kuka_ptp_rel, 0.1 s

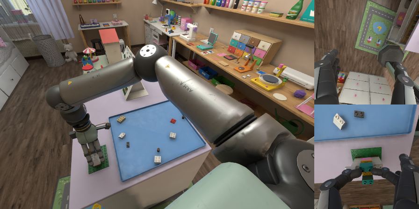R joints 101 0 -111 80 -70 14 -1, 534 44 118, 0 1 -100, -99 15 0, 19, tips 0 -19 129, 23 82 144, 0 17 131, -23 79 145. L joints -7 139 -13 100 -58 44 -159, 422 557 331, 0 0 -100, 0 -100 0, 126, tips 0 76 145, 23 -74 147, 0 -74 147, -23 -74 147. Torso joints 723. Base. Head -32 43. Camera 125 -40 674, 62 -38 -69, -52 -85 0

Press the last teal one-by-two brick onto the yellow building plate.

R: PTP_REL {A1 -0.11, A2 0.01, A3 -0.04, A4 0.05, A5 0.07, A6 -0.12, A7 0.04}
R: GRIP(4.0)
